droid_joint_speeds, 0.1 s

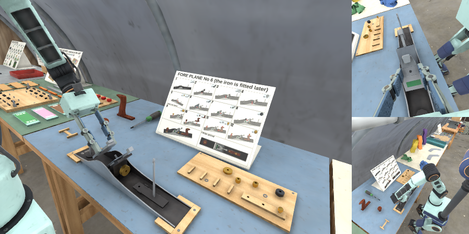R joints -58 31 -16 119 -25 66 -30, 326 97 97, -1 -70 -71, -100 0 1, 42. Torso joints 309. Base. Camera 43 -379 423, 74 53 -41, 59 -80 4

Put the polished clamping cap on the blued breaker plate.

[0.06, -0.07, -0.05, 0.15, -0.09, -0.12, -0.03, 0.77, 0.000, 0.000, 0.000, 0.00]
